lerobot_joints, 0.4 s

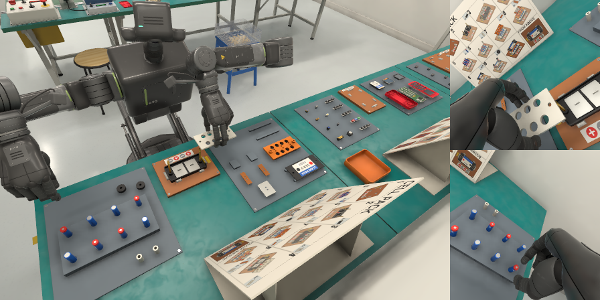R joints 140 73 -80 104 88 -93 31, 523 -382 148, 0 0 -100, 100 0 0, 10, tips 15 29 125, 15 65 126, 6 43 74, -10 40 66, -21 39 60. L joints 138 28 -83 116 83 -96 86, 496 43 100, 0 1 -100, -100 0 0, 55, tips 15 -12 124, 24 -82 125, 6 -82 125, -10 -43 56, -22 -42 51. Torso joints 72. Base. Camera 960 -217 639, -55 37 -75, 50 86 5
{"right_j1.pos": 139.9, "right_j2.pos": 73.4, "right_j3.pos": -79.9, "right_j4.pos": 104.3, "right_j5.pos": 88.0, "right_j6.pos": -92.8, "right_j7.pos": 30.5, "right_grip.pos": 10, "right_thumb_x.pos": 14.9, "right_thumb_y.pos": 28.8, "right_thumb_z.pos": 124.5, "right_index_x.pos": 14.9, "right_index_y.pos": 64.6, "right_index_z.pos": 125.7, "right_middle_x.pos": 6.1, "right_middle_y.pos": 43.1, "right_middle_z.pos": 73.9, "right_ring_x.pos": -10.0, "right_ring_y.pos": 40.0, "right_ring_z.pos": 65.8, "right_little_x.pos": -21.0, "right_little_y.pos": 39.2, "right_little_z.pos": 59.8, "left_j1.pos": 137.8, "left_j2.pos": 27.7, "left_j3.pos": -82.7, "left_j4.pos": 115.6, "left_j5.pos": 82.7, "left_j6.pos": -96.3, "left_j7.pos": 86.5, "left_grip.pos": 57, "left_thumb_x.pos": 15.4, "left_thumb_y.pos": -12.3, "left_thumb_z.pos": 124.5, "left_index_x.pos": 24.1, "left_index_y.pos": -82.1, "left_index_z.pos": 125.3, "left_middle_x.pos": 6.0, "left_middle_y.pos": -82.1, "left_middle_z.pos": 125.2, "left_ring_x.pos": -9.9, "left_ring_y.pos": -42.8, "left_ring_z.pos": 55.9, "left_little_x.pos": -22.1, "left_little_y.pos": -41.8, "left_little_z.pos": 50.8, "t1.pos": 72.4, "forward.pos": 0.0, "left.pos": 0.0, "turn_left.pos": 0.0}

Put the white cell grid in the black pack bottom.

{"right_j1.pos": 140.0, "right_j2.pos": 73.3, "right_j3.pos": -79.9, "right_j4.pos": 104.3, "right_j5.pos": 88.1, "right_j6.pos": -92.9, "right_j7.pos": 30.6, "right_grip.pos": 11, "right_thumb_x.pos": 14.6, "right_thumb_y.pos": 28.3, "right_thumb_z.pos": 124.5, "right_index_x.pos": 14.6, "right_index_y.pos": 64.9, "right_index_z.pos": 125.7, "right_middle_x.pos": 6.0, "right_middle_y.pos": 43.1, "right_middle_z.pos": 74.0, "right_ring_x.pos": -10.1, "right_ring_y.pos": 40.2, "right_ring_z.pos": 65.7, "right_little_x.pos": -21.4, "right_little_y.pos": 39.3, "right_little_z.pos": 59.1, "left_j1.pos": 137.4, "left_j2.pos": 11.8, "left_j3.pos": -83.1, "left_j4.pos": 103.6, "left_j5.pos": 80.5, "left_j6.pos": -96.8, "left_j7.pos": 90.3, "left_grip.pos": 42, "left_thumb_x.pos": 16.2, "left_thumb_y.pos": -30.2, "left_thumb_z.pos": 122.2, "left_index_x.pos": 22.7, "left_index_y.pos": -74.0, "left_index_z.pos": 125.2, "left_middle_x.pos": 6.4, "left_middle_y.pos": -71.9, "left_middle_z.pos": 123.3, "left_ring_x.pos": -9.9, "left_ring_y.pos": -43.3, "left_ring_z.pos": 55.7, "left_little_x.pos": -21.8, "left_little_y.pos": -41.7, "left_little_z.pos": 50.5, "t1.pos": 72.4, "forward.pos": 0.1, "left.pos": -0.1, "turn_left.pos": 0.0}
